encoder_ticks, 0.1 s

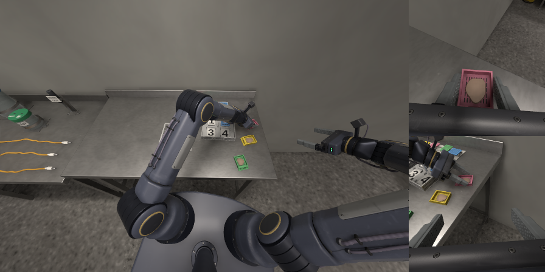R joints 33 16 -12 101 53 59 60, 471 -379 159, 61 55 -57, 67 -74 0, 110. L joints -29 69 -10 71 76 17 78, 634 -176 21, 43 -64 -63, -83 -56 0, 51. Torso joints 492. Base. Camera 44 12 655, 56 11 -82, 19 -98 0
2425,2232,1917,3200,2655,2725,2725,110,1718,2838,1935,2853,2913,2246,2930,51,492,0,0,2048

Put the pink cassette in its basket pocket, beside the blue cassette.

2425,2231,1917,3200,2655,2725,2725,110,1686,2810,1898,2862,2885,2264,2995,47,492,0,0,2048
